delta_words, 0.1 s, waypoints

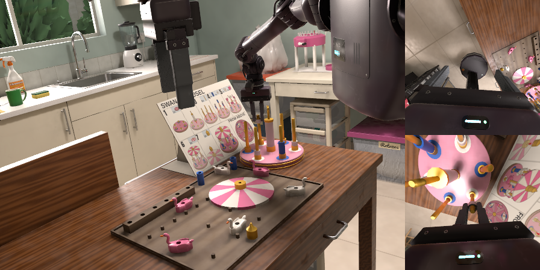R 163 447 1498, 0 100 0, -96 0 29, 20. L -51 108 541, 0 100 0, -26 0 96, 110. Base. Camera 586, -4 31 95, 99 13 0

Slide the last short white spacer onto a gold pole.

R down 43 cw 1 close 20 L right 0 cw 1 B500500500
